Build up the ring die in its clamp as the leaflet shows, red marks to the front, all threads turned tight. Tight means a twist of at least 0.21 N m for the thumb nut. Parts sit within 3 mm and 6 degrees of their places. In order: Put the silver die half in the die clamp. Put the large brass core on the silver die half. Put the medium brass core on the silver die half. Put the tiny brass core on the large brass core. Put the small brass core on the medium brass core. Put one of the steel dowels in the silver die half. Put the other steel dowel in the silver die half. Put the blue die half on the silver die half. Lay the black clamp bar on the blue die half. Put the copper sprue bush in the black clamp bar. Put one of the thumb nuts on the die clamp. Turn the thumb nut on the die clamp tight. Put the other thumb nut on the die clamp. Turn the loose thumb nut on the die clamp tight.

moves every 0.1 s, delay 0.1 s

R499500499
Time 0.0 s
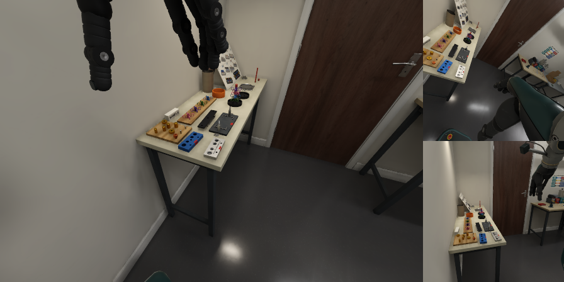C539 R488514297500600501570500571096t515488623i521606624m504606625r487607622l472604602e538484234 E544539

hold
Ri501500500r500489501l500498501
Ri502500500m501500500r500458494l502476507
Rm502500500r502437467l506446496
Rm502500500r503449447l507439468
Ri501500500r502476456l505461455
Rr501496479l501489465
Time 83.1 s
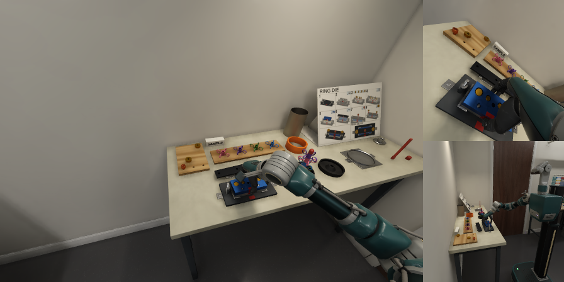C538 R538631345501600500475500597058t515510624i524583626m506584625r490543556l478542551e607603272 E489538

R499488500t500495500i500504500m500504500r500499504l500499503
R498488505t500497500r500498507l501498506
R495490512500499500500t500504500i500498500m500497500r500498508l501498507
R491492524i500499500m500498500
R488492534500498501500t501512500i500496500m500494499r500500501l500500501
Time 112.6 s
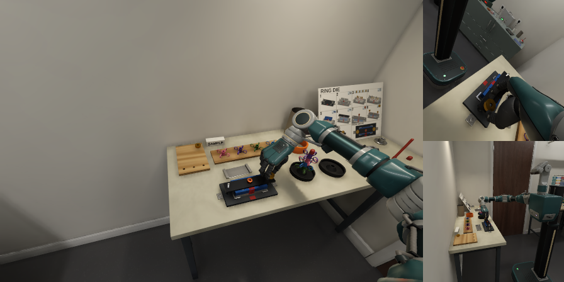C538 R559623350497600502404498473022t513528624i523566625m506565625r490540564l479540558e613575281 E489538

R499499498498555501500i498487496m499489495r500500497l501501498
R498499498499552501500t507521493m500490496l501501498
R498499498499546501500t506519494i498488496r500500497l500500498
R498499497499541501500t506518494m501492497l500500498
R497499497499539501500t506517495i499489497r500501497l500500498
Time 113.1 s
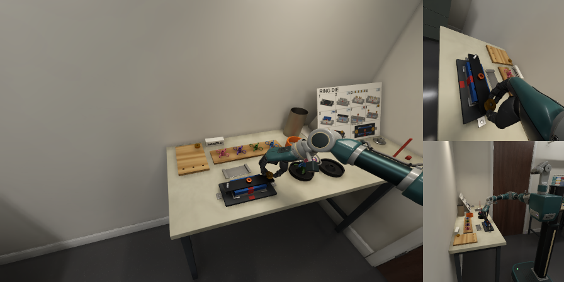C538 R559623351497600501421497561021t513529624i523566625m505564624r490540560l479540554e621567265 E489538

R497499498499538501500m500493497l500501498
R497500498499537501500t505516495r500501498l500501498
R496500498499538500500t505516496m500493498r500501498
R496499498499541500500i498490497m500494498l500501499
R496499499500545501500r499501499
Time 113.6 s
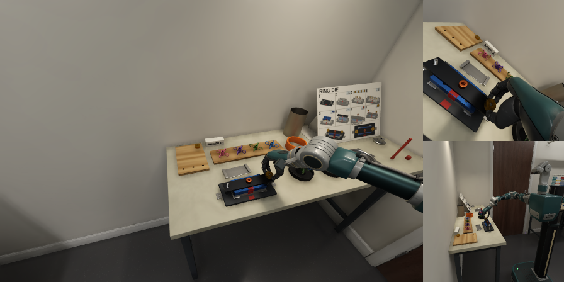C538 R559623351498600500479499598021t514528624i524566625m506564624r490541557l478541552e621567266 E489538

R496500499500549501500t506516495r499502499e488513528
R496500499499553501500e481516538
R496499500499555501500t503508498i499495499m500497499r500501500e473521544
R496499501499556500500t499500500i500499500m500500501r501499500e468523545
R496499500499544500500t500499500i500501500m500501500
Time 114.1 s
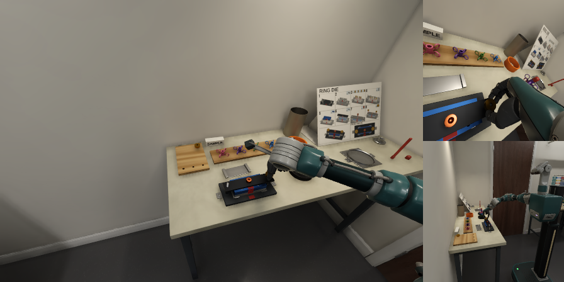C538 R559623350496600501567501574022t513527624i524566625m506564624r490543556l478542551e610577285 E489538

R497499500500522500500t501499500i500502500m500502500r500499500
Rt501498500i500503500m500501499
Rt500497500i500503500m500502500
Rt501495500i500505500m500506500r500499502l501498502
Ri500504500m501507500r500499506l500499503
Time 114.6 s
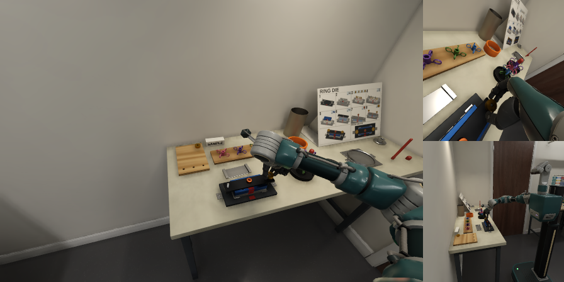C538 R559623350497600502586502551029t513524624i524569625m506568625r490542556l478542551e606579289 E489538

Ri500503500m501505500r500499505l501498506
R499499499500497499500m500501500l500499504
R500499499501478499500t501499500r500500502
R500499499502457500500r500500502l500500502
R501499497502446500500
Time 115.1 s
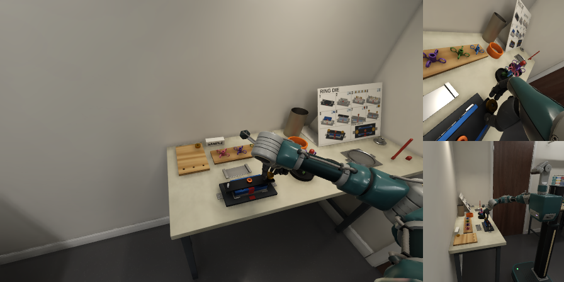C538 R559623350497600501572501569037t515521624i524573625m506573625r490540562l478540557e612576282 E489538

R500499498502444499500r500500502
R499499499502447499500r500500502l500500501
R499499499502451500500r500500502
R499498498502455500500
R500498499502459500500r500500501l501499501
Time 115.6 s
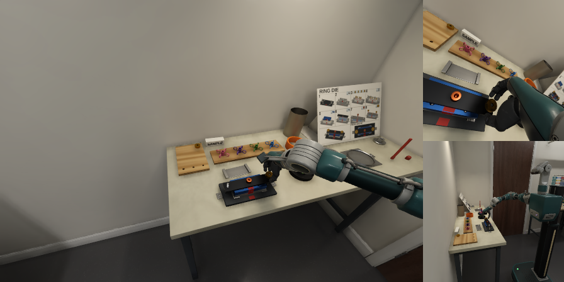C538 R559624350498600500485499599038t515520624i524573625m506573625r490540565l478540559e621567265 E489538

R500498500502462501500
R500498500502463501500
R500498499502463500500
R499499499502463500500
R499499500501459500500
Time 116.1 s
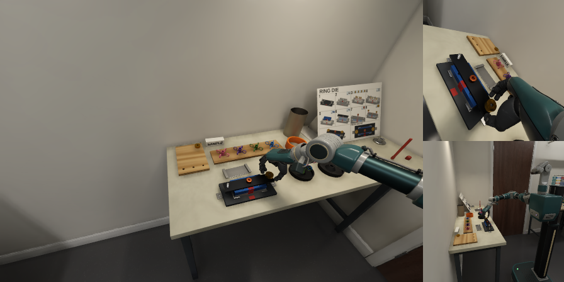C538 R559623350498600502424497565038t515520624i524573625m506573625r490540566l479539560e621568266 E489538

R499499499501454500500e488512527
R499499499502449499500t500504501i500495500m500496501
R499499499502446499500t500510501m500491501
R499500499502445499500t500506500i500495500m500494500
R499499499502444499500t500506500i500495500m500494500e468508544
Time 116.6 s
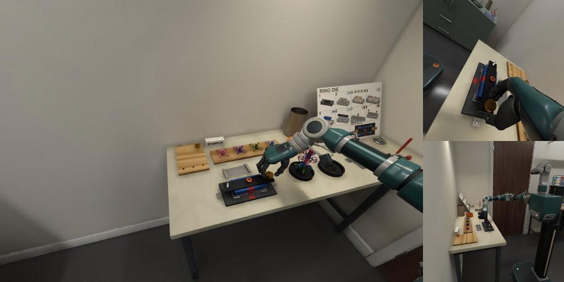C538 R559623350497600502402497481027t515526625i524569625m506568626r490540566l479539560e611575284 E489538

R499498499501465499500t500504499i500499500m500498499
R499499499499508499500t501513497i499495499m500494498r500500498l500501498
R500500497498542499500t501522493i499492497m500492496r500500497l500500497
R500499497498554500500i499491497m500492497
R499499498498555501500m500491497r500500497l501500497
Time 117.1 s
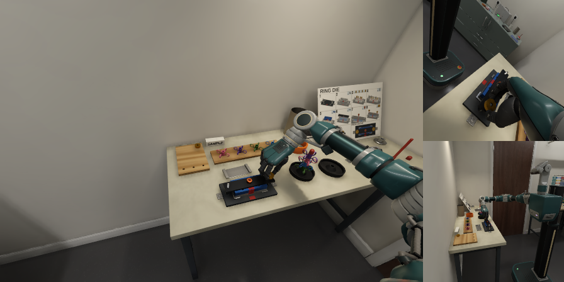C538 R559623350497600502402498480022t513529624i524566625m506565625r490540564l479539558e613574280 E489538

R499499498499554501500t505518495r500500497
R498499498499551501500l501501498
R498499498499545501500t505517495i498492498r500500497l500500498
R498500498499540501500t505516495l500500498
R498500498499538500500i498493498m500492497r500500497l500500498
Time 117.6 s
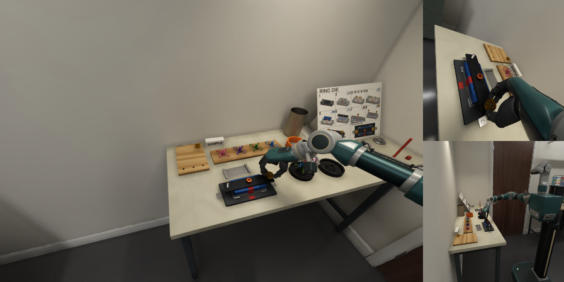C538 R559623350497600501424497565022t514529624i524566625m506565625r491540560l479539554e621567265 E489538

R498499498499537500500t504515496r499501498l500501498
R498499498500537501500t503515496
R497500498500539501500r499501499l500501499
R497500499499542500500i499492498r500501499l500501499
R497499499499546500500e491511523
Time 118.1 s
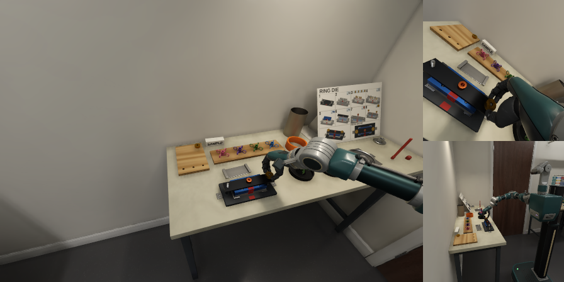C538 R559623350497600501484498599022t515529624i523567625m506565625r490541557l479541552e621568266 E489538

R498499500499550501500
R498499500499554501500t502514497i499493499m500493498r500501499
R498500500499556500500t501506498i500498499m500497499
R498500500499553500500t500501500i500501500m500501500r500499500e469518543
R498499500500519499500t501500500i500502500m500502500r500499501
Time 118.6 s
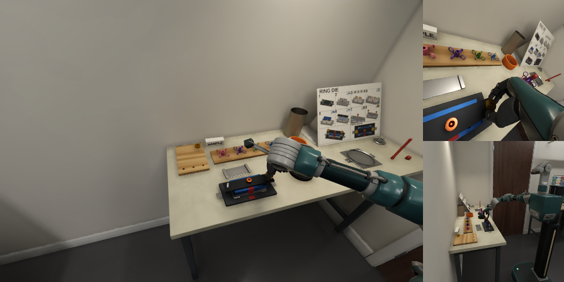C538 R559623350496600502571502570023t514527625i524566625m506564625r490542556l478541551e609577286 E489538

R498499500501476498500t501499500i500503500m500502500
R500499498502451499500t501498500i500503500m500502500
R500498498502445499500t500496499i500505500m500504500l500500501
R499498499502447499500t500493499i500505500m500506500r500499503l501498502
R498498499502450500500t500495500i500503500r500499506l500498505
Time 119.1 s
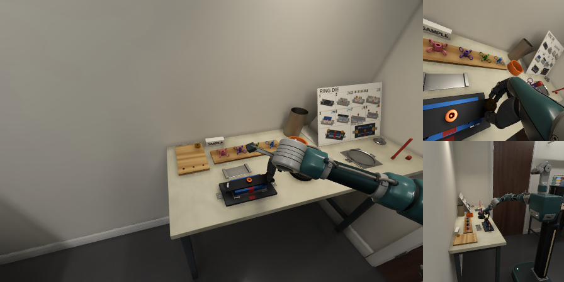C538 R559623350498600501524500597032t515524624i524571625m506570625r490541557l478541552e619570271 E489538

R499499499502454500500r500500504l500499504
R500498500502459500500r500500503l500500503
R500498500502462501500t500501500r500500502
R500499500502463501500l500500502
R500499500502463500500r500500502
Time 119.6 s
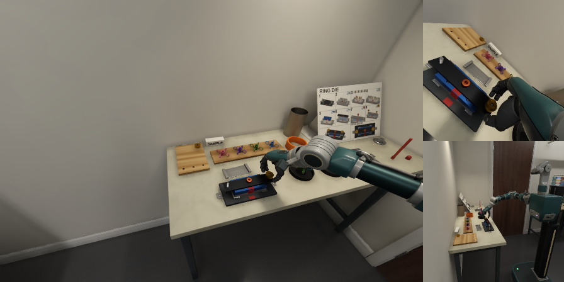C538 R559623350498600501447498585038t515520625i524573625m506573625r490540563l478539556e622566264 E489538

R499499499502463500500r500500502l500500502
R499499499502460500500r500500502
R499499499502455499500l501500501e489511525
R499499499501450499500t500504500i500497500m500497500l501500501
R499499499501446499500t500505500i500491500m500491500
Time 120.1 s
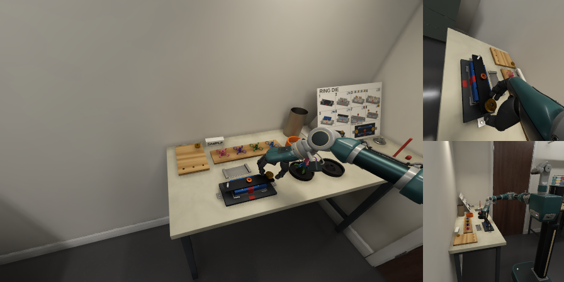C538 R559623350498600502403497525038t515520624i524573625m506573625r490540566l479539559e617571275 E489538

R499499499502444499500t500505500i500491500m500491500e472514544
R499499499502444499500t500505500i500496500m500495500
R499499499501458499500t500504500i500501500m500501500
R500500499499499499500t500501500i500499500m500499500
R500499498499537499500t501512497i499492499m500494498r500500499l500500499e521493474
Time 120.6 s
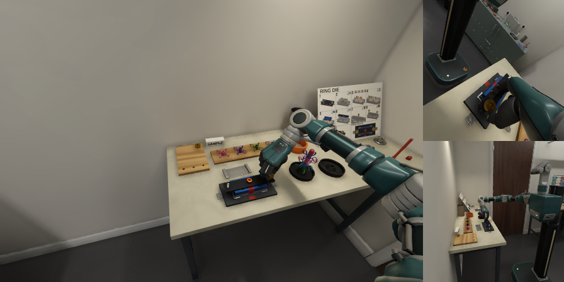C538 R559623350496600502418498443026t515526625i524567625m506566625r490540566l479539559e607576289 E489538

R501499497498554500500t502523492i498487496m500488495r500500497l500500497
R500499498498556501500t503525491i498487496m500487495
R499499499499554501500t504523493i498487496m500486495r500500497
R499499499499552501500t505520494i498488497m499487496r500500497l501501498
R499499499499546501500t505519494i498489497m499488496l501501498
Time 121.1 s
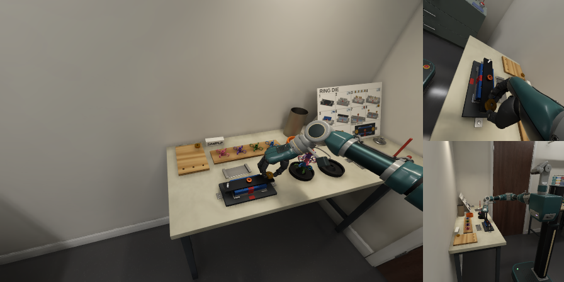C538 R559623350498600501406497534021t514529624i524565625m507565625r490540562l479539556e619569270 E489538

R499499498499541501500t504517495i498490497m499490496r500500497l501501498
R499500498500539500500t503515496i498491498m500492497r500500497l500500498
R499500498500538500500t502513497i498492498l500500498
R498499498499537501500t502512497i499493498m500493497r500501498l500500498
R498500499499538501500t502510498m500494498l500501498
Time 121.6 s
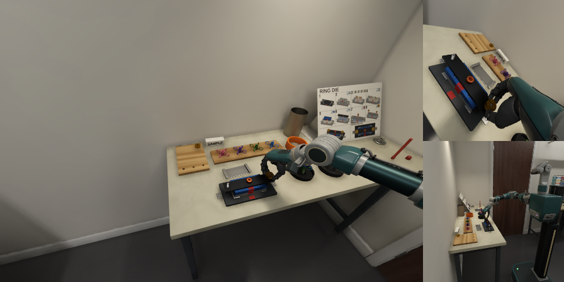C538 R559623350497600501454498589022t515528624i524565626m506565625r491540558l479540553e622566264 E489538

R498500499499542500500i499494498r499501499
R499499499500545500500t502509497r499501499
R498500499500549501500l500501499e487511529
R498500499499553501500t502509498r500501499
R498499499498555500500t501505499i499497499m500498499
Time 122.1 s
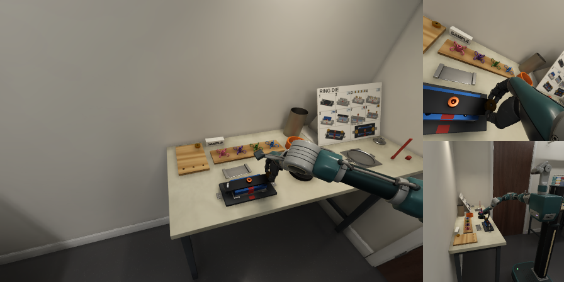C538 R559623351496600502534500594022t515527624i524565625m506564625r490541557l478542551e616572276 E489538

R499499499498556500500t500500501i500501500m500501500r500499501l500499501
R498499499499542500500t500499500r500499501
R498499499500520500500i500502500m500502500
Rt501498500i500503500m500502500
Rt501497500i500504500m500503500
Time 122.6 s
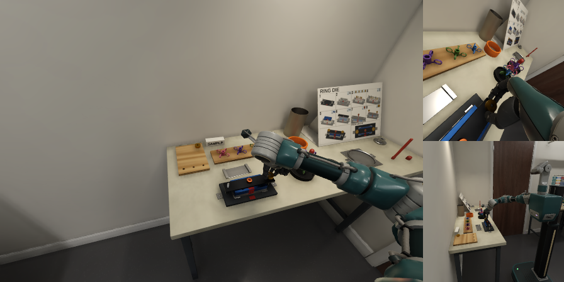C538 R559623350497600502586502551026t514525624i524566625m506567625r490541557l478541552e607578289 E489538

Rt500494500i500507500m500507500r500500503l500500502
Rt500496500i500505500l500500503
Rl500499503
R499499499500493499500r500501504
R500499499500472499500m501500500r500500504l501498504
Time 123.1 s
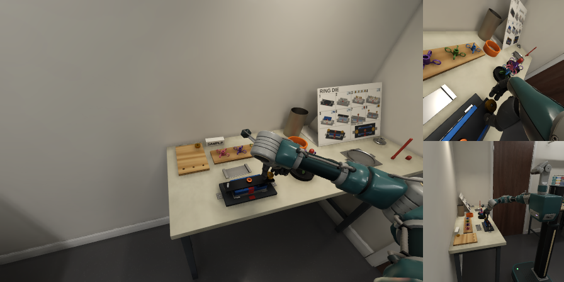C538 R559623350497600502585502552038t515520624i524573625m506574625r490541560l478540555e607578289 E489538

R500500498501453499500
R500499497502446499500r500500502
R499498498502445500500r500500502l500500502
R498498499502448500500
R499499499502452500500
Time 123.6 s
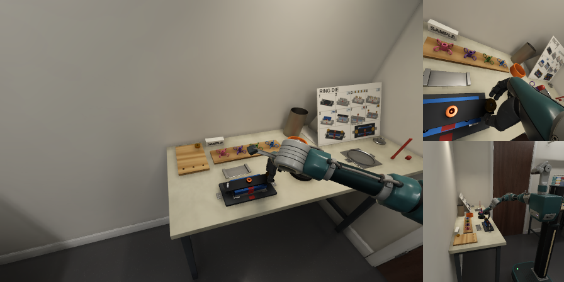C538 R559623350498600501516500599038t515520625i524573625m507574625r490541565l479539559e620569269 E489538

R499499499502456500500
R500498500502460501500
R500499500502462501500
R500499499502463500500
R499499499502463500500
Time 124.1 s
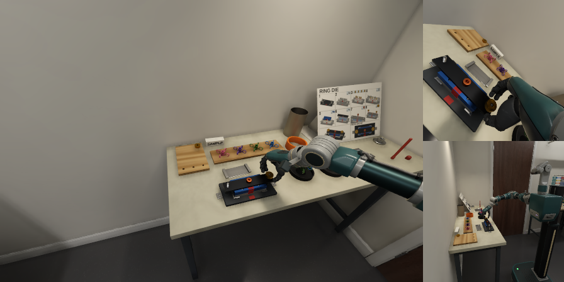C538 R559623350498600501442498582038t515520625i524573625m507574625r490541566l478539560e622566264 E489538

R499498499501462500500
R499499500501458500500e491509522
R499499500502453500500t500501500i500499500m500499500
R499499500502449500500t500506500i500495500m500494500
R499499498502446499500m500495500
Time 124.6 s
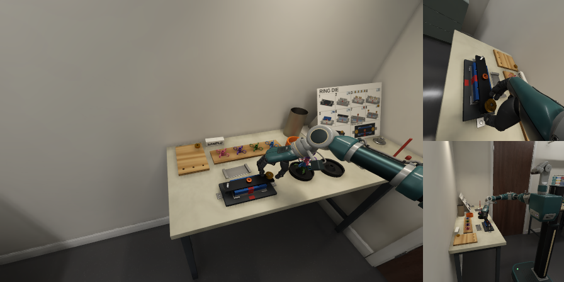C538 R559623351497600502402497517037t515520625i524573625m507573625r490541566l478539560e616572277 E489538

R499499499502444499500t500505500i500495500m500495500e471512543
R499500499502444498500t500505500i500495500m500495500
R499499499501473498500t500504500i500495500m500495500
R500499498499517499500t500505499i499497499m500497499
R501500497498546500500t501517495i498493498m499494497r500500498l501501498
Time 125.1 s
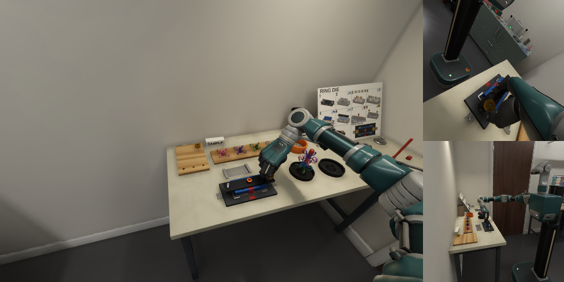C538 R559623350497600502415498448024t515526625i525566626m507565626r490541566l478539560e609575287 E489538

R500500498498555500500t503525491i498489496m499490495r500500497
R499499498498555501500t504521493i499490497m499490496l501501497
R499499498499553501500t505520494i499488497m500489496r500500497
R498499498499549501500t505519494i498489497r500500497l500500498
R498499498499544501500l500500498
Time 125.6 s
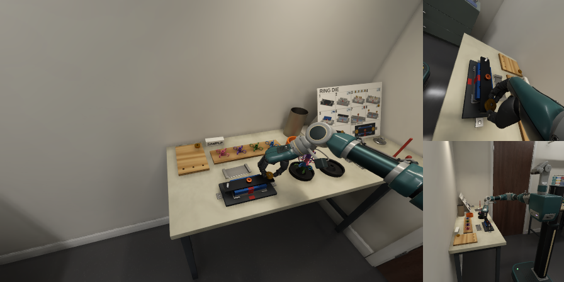C538 R559623350498600501409497541022t513529624i525566625m506565625r490541562l479540556e620569268 E489538

R498499498499540501500t505518495i498490497m499491497r500500497l500500498
R498499498499538500500t504517495l500501498
R498499498500537500500t504516495i499491497m500492497r500501497l500501498
R498499498500537500500l500501498
R498499498499539501500t504516496r500501498l500501498
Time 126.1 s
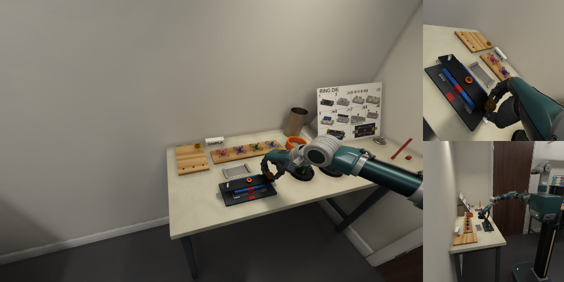C538 R559623350498600501459498591022t514529624i524566625m506565625r490541558l479541553e622566264 E489538

R497499499499543501500r499501498l500501498e494507516
R497499499500547500500t504517495i498490497
R497499499500551500500
R497499499499554501500t503513496i499493498m499494498e477519541
R497499500499556501500t501504499i500497499m500498499
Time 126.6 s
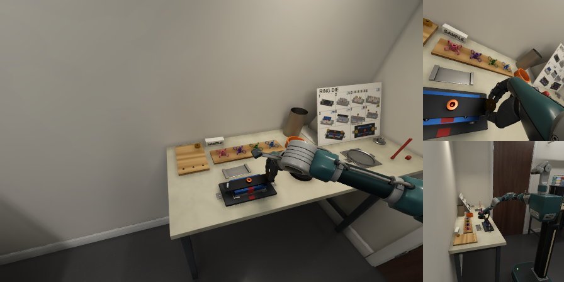C538 R559623350497600502541500591022t515528624i524566625m507565625r490542556l478542551e615573278 E489538

R497499500499549500500t500499500i500501500m500501500
R498499500500510499500t500499500i500502500m501502500
R498499499501469499500t501499500i500502500m500502500
R500498497502449499500t501498500i500503500m500501500
R500498498502445499500t500494500i500506500m500505500r500500502l500499501
